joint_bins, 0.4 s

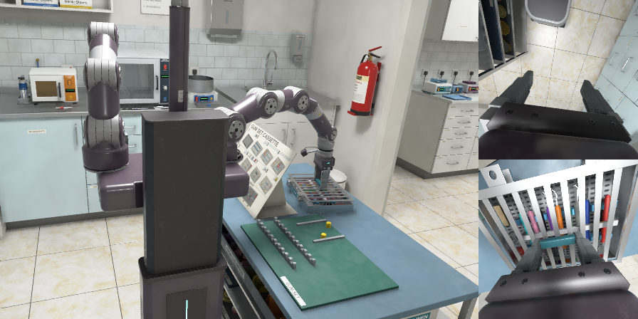R joints 73 67 12 54 -1 46 28, 216 -702 77, 0 -1 -100, 98 -18 0, 64. L joints -7 15 28 110 0 27 7, 386 147 199, 0 0 -100, 0 100 0, 94. Torso joints 829. Base. Camera -1125 254 776, 86 -36 -36, -36 -93 7

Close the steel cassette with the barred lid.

128 130 130 128 126 122 132 145 128 128 128 128 128 128 128 255 128 128 128 128
